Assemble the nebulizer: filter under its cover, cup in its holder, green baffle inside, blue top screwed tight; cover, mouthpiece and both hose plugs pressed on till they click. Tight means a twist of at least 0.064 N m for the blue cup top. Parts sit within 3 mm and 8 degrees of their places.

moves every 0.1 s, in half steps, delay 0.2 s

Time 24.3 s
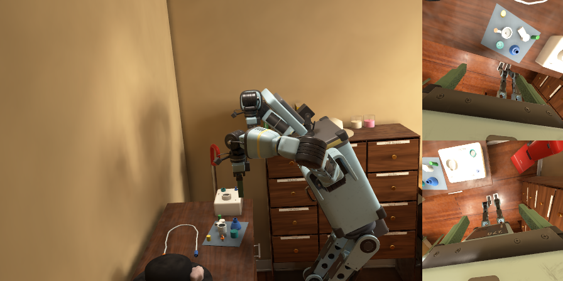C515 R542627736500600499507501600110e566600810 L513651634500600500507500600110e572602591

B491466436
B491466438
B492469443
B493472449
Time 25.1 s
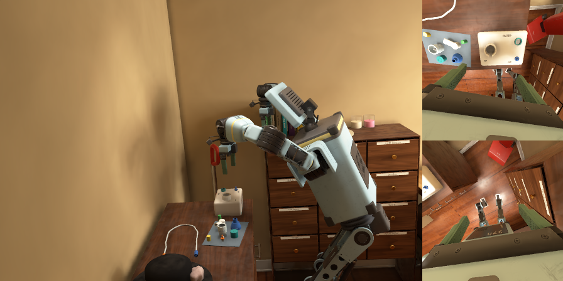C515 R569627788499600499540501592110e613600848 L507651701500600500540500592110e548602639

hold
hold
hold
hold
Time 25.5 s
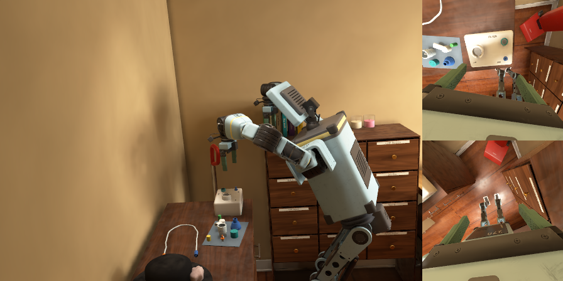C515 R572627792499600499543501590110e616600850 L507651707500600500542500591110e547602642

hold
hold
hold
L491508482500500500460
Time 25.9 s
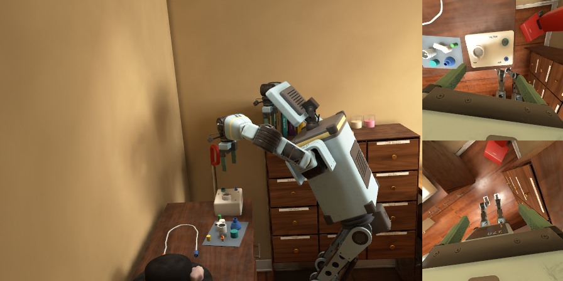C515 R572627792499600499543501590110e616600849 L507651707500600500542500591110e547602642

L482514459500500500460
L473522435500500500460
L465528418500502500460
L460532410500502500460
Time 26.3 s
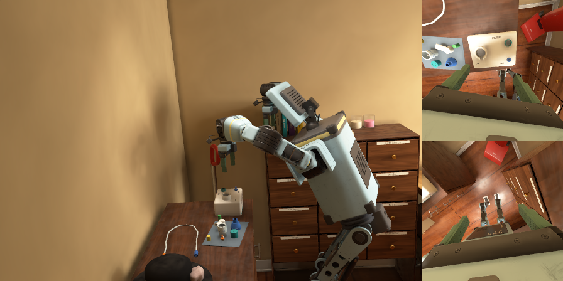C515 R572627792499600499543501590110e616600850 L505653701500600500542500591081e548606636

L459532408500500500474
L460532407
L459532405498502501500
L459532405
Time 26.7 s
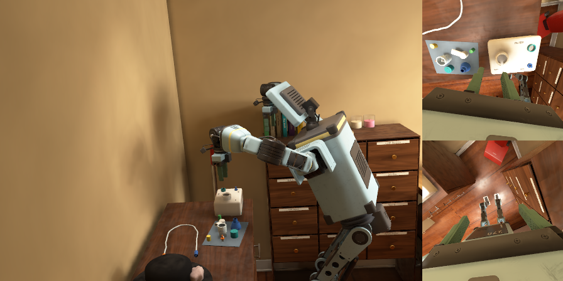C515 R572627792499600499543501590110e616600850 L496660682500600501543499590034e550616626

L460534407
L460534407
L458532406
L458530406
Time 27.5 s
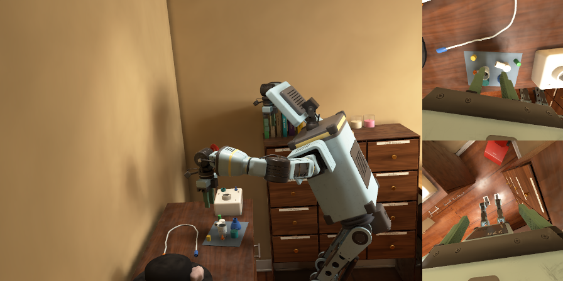C515 R572627792499600499543501590110e616600850 L479675641500600500544500590034e552629619

L485534472
L495522491
hold
hold
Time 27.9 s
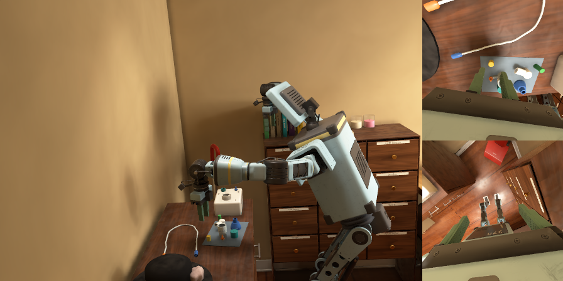C515 R572627792499600499543501590110e616600850 L475682630500600500545500590034e551631619

hold
hold
L502516499
L503532498
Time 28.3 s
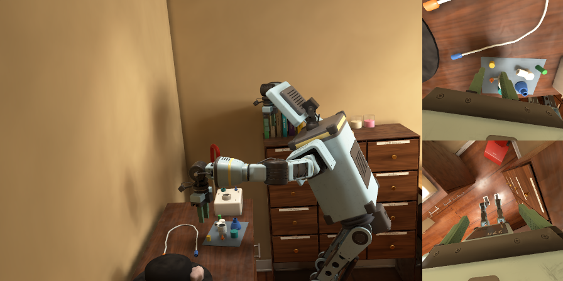C515 R572627792499600499543501590110e616600850 L475682630500600500545500590034e551631619

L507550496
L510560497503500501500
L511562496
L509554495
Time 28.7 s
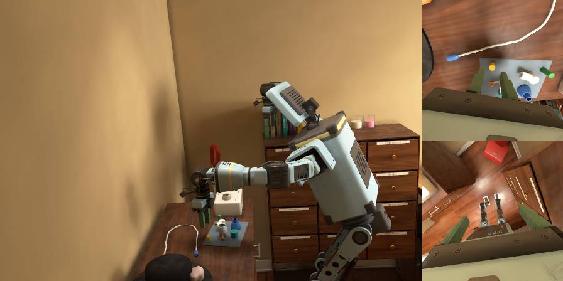C515 R572627792499600499543501590110e616600850 L477694629500600500545500589034e552636617

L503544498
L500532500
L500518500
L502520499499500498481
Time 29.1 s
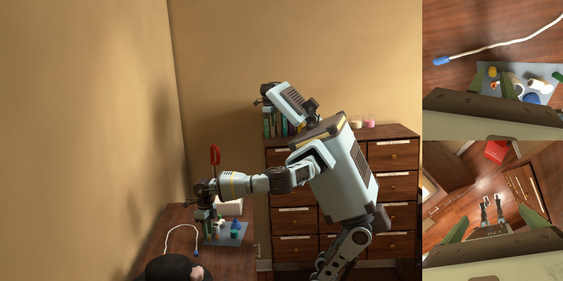C515 R572627792499600499543501590110e616600850 L477700629499600501545499589033e553639616

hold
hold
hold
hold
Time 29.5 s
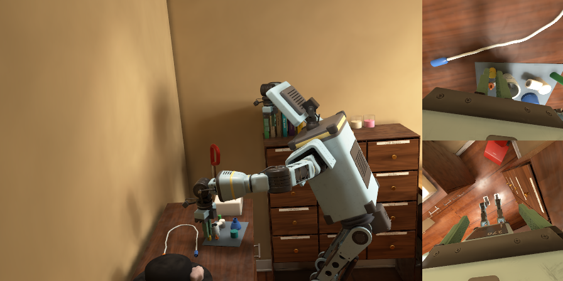C515 R572627792499600499543501590110e616600850 L477700630500600501545499589015e553638616

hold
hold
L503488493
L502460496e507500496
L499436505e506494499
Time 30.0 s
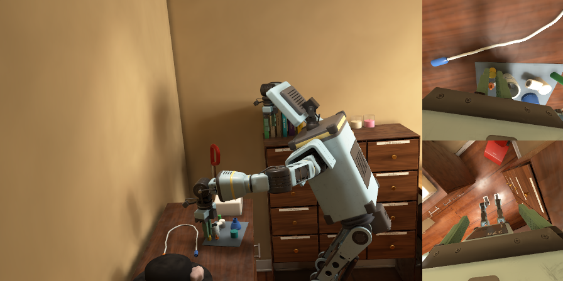C515 R572627792499600499543501590110e616600850 L478698629501600501545499589014e553639616

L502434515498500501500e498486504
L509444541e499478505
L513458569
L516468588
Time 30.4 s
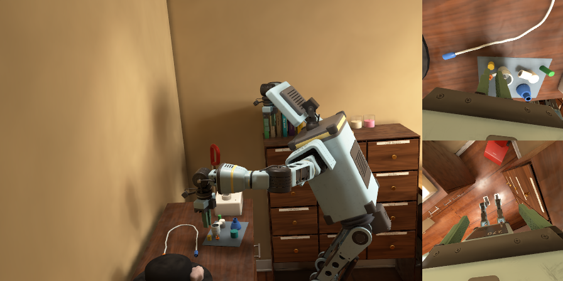C515 R572627792499600499543501590110e616600850 L478687633500600500545500590014e553636616

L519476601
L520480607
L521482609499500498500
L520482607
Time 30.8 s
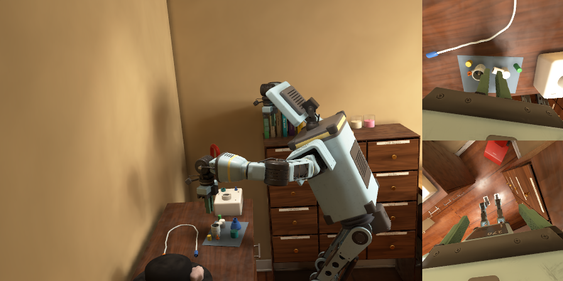C515 R572627792499600499543501590110e616600850 L482681654500600500545500590014e551629620

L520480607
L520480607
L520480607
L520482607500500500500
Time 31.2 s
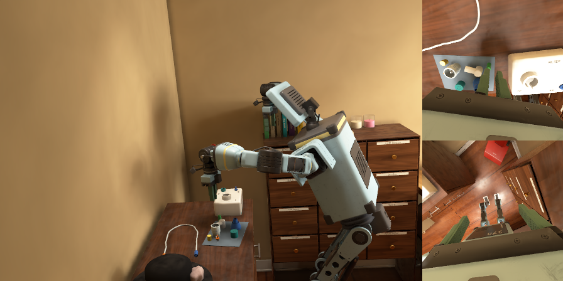C515 R572627792499600499543501590110e616600850 L486676678500600499545501590014e545619629

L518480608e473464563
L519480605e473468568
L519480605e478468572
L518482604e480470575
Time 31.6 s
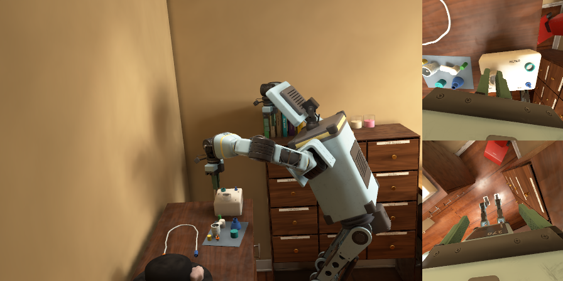C515 R572627792499600499543501590110e616600850 L490672701500600499545501590014e540610643

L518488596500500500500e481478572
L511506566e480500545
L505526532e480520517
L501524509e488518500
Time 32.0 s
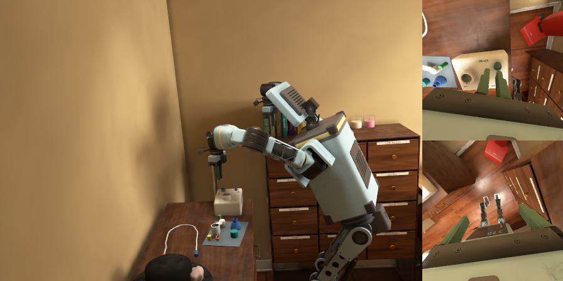C515 R572627792499600499543501590110e616600849 L494670721499600498545502590014e535606657

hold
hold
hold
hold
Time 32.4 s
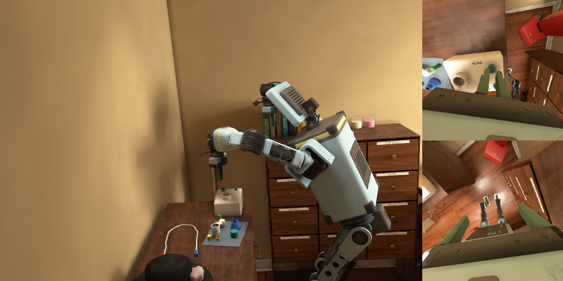C515 R572627792499600499543501590110e616600850 L494673722500600499544501590014e534609658

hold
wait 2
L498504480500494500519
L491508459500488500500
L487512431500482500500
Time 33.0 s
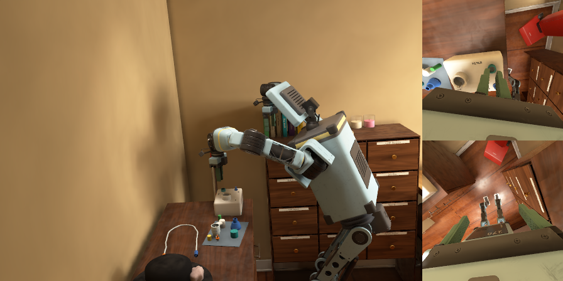C515 R572627792499600499543501590110e616600850 L494673720499600499543501590015e534609656

L483514414500478500500
L482516404502474499500
L481518399502470499500
L480518397500472500500
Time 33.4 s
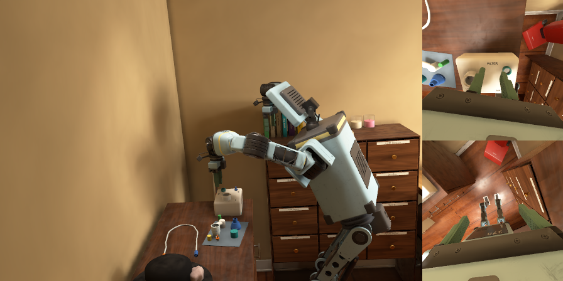C515 R572627792499600499543501590110e616600850 L491675706500600499531501595033e538613644

L480518400498476501500
L480518400498478501500e525538445
L480518397500476500500e525544448
L480518397500476500500e525544452
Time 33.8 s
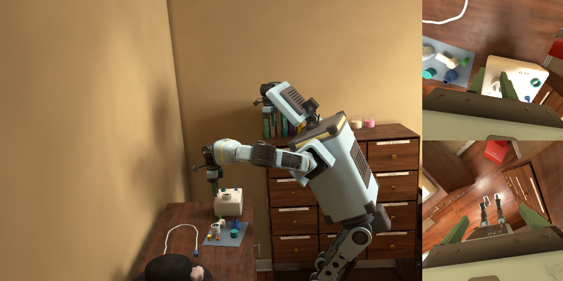C515 R572627792499600499543501590110e616600850 L487680684500600499511501599033e544620631

L481518399500474500500
L480516400500474500500
L480518400500474500500
L480518400498474501500
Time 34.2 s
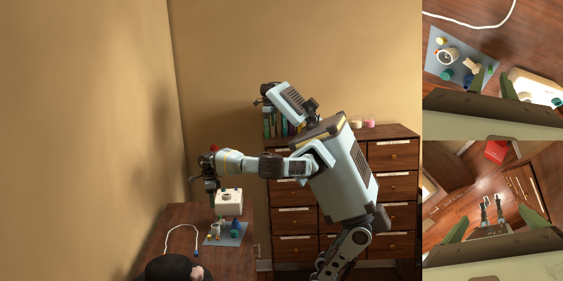C515 R572627792499600499543501590110e616600850 L483683662500600500492500600033e549629621

L480518400498474501500
L482516404500476500500
L484518412500478500500
L487526440498484501500
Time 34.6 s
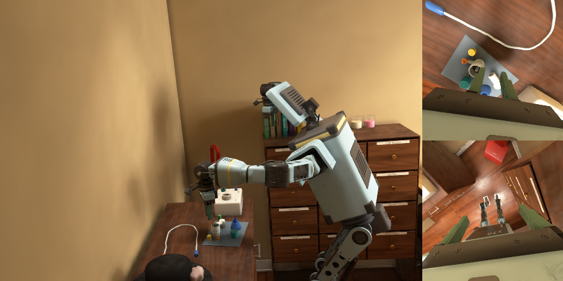C515 R572627792499600499543501590110e616600850 L479688640500600500473500596033e552635617

L493530469498492501500
L496520489
hold
hold
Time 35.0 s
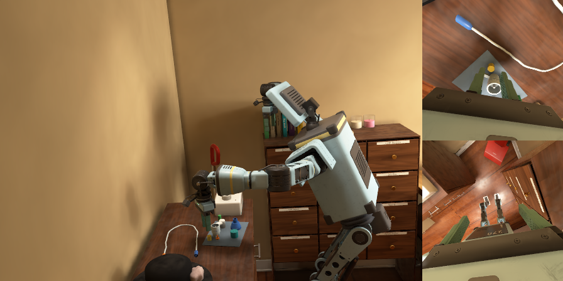C515 R572627792499600499543501590110e616600850 L477693629500600500464500593033e552637616

L501500502
L501500502500498500500
hold
L500500500
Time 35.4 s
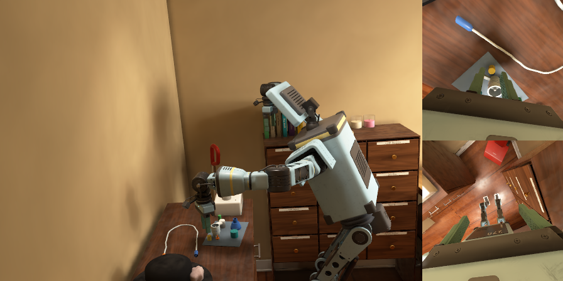C515 R572627792499600499543501590110e616600850 L477693629500600500464500593033e552637616

hold
L500502500
L503512501
L508522502
L509530504
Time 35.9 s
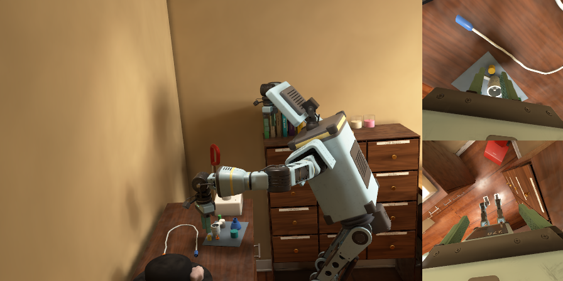C515 R572627792499600499543501590110e616600850 L477695629500600500463500593033e553637616

L507532503
L505528501
L502522499
L500514500
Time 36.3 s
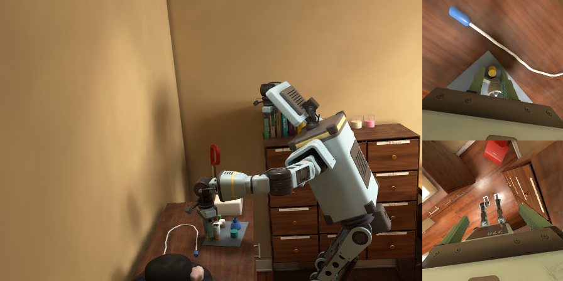C515 R572627792499600499543501590110e616600850 L479701629500600500463500593033e554640615

hold
hold
L500498500500500500481
hold
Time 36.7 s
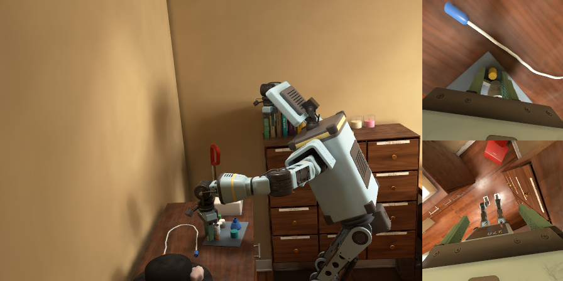C515 R572627792499600499543501590110e616600850 L479702629500600500463500593033e554641615

L500500500
hold
hold
L500500500500500500497
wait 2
L500478500
L500456500
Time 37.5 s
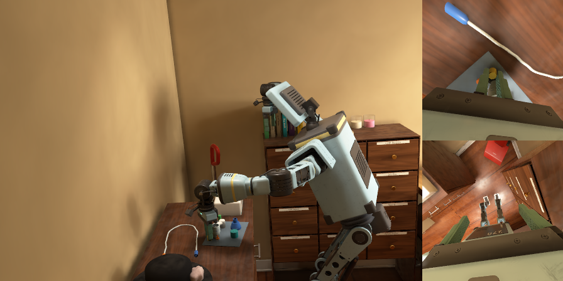C515 R572627792499600499543501590110e616600850 L479702629500600500463500593017e554641615

L500440504
L504438514500502500500
L508446540500506500500
L512458567499512498500
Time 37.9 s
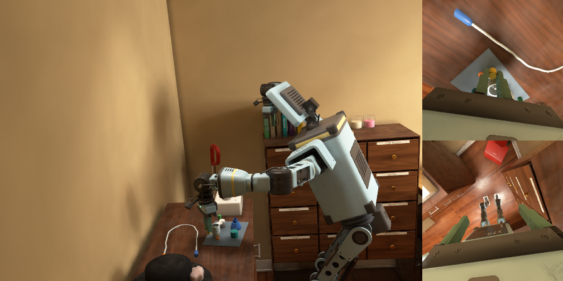C515 R572627792499600499543501590110e616600850 L479691631500600500464500593017e554638615

L516470588499514498500
L519476601500516500500e486478515
L520480607500516500500
L520480607500516500500
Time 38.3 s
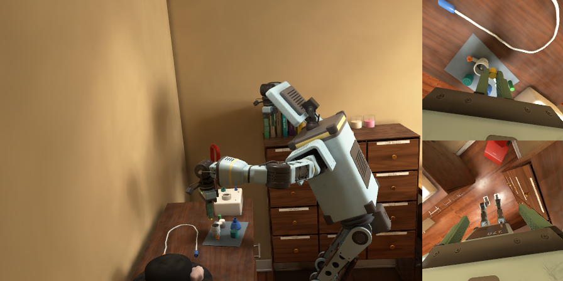C515 R572627792499600499543501590110e616600850 L482683651500600500475500597017e552633618

L519482605500516500500
L519480605502516499500
L517480606502516499500
L517480606500518500500
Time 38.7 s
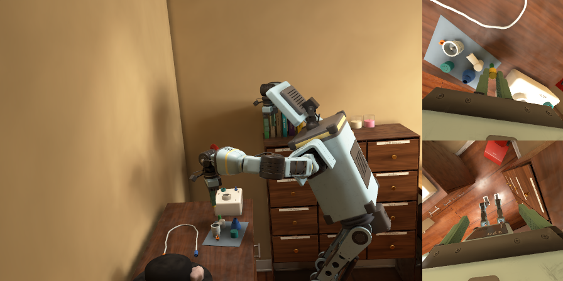C515 R572627792499600499543501590110e616600850 L486678674500600499486500599017e547624625

L520480607500518500500
L520478607502516499500
L519480605502516499500
L519480605500516500500
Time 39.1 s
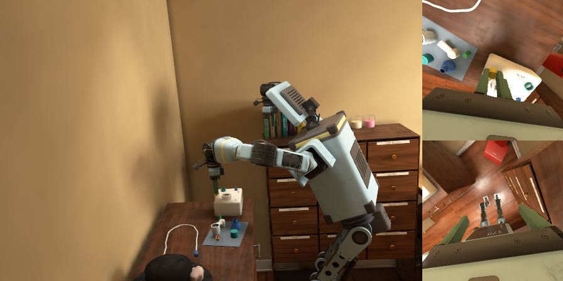C515 R572627792499600499543501590110e616600850 L490674695500600499498501600017e541614638

L518482604500516500500
L514488594503514501500
L510508564503510501500e484498543
L505526532500506500500e486510520
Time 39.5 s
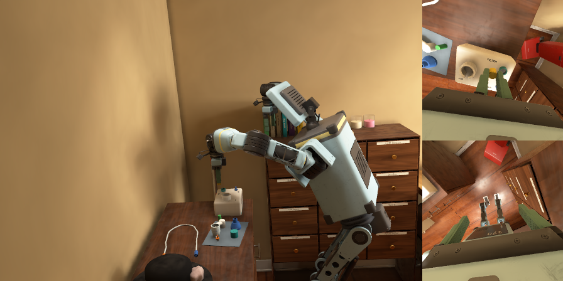C515 R572627792499600499543501590110e616600850 L493671717500600499509501600017e536607654

L501522509
hold
L502502499
hold
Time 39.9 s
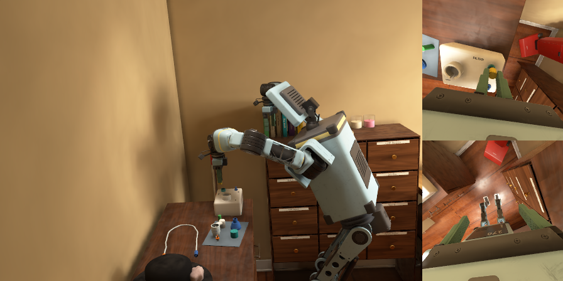C515 R572627791499600499543501590110e616600850 L494674721500600499512501599017e534609657

hold
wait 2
L500502500
L502506499
L506510499
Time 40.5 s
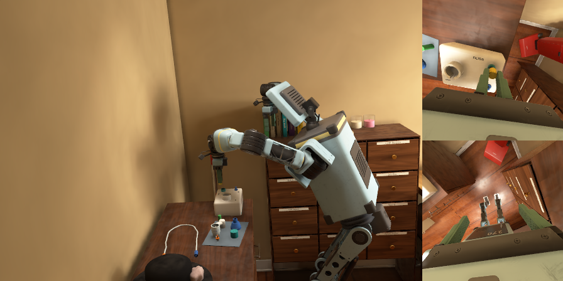C515 R572627792499600499543501590110e616600850 L494674721500600499512501599017e534609657

L506510499
L504510500
L506510499
L505510497
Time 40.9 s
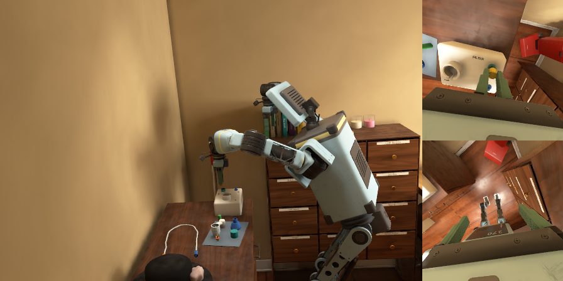C515 R572627792499600499543501590110e616600850 L495677721499600499512501599017e534609656

L505510497
L504510500
L504510500
L503510501
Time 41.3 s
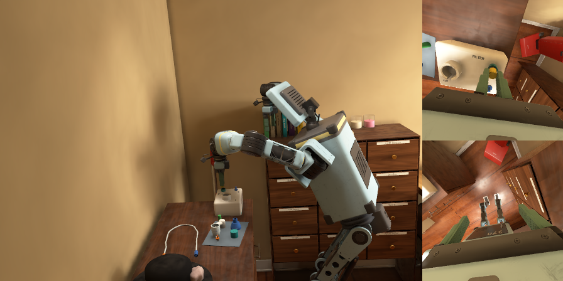C515 R572627792499600499543501590110e616600850 L496679720500600499512501599017e534610655

L502512499
L500512500
L500512500
L500510500
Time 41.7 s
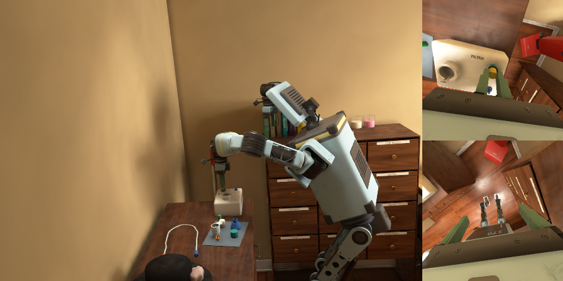C515 R572627792499600499543501590110e616600850 L497681720500600499512501599017e534610655

L500510500
L500508500
hold
L500502500
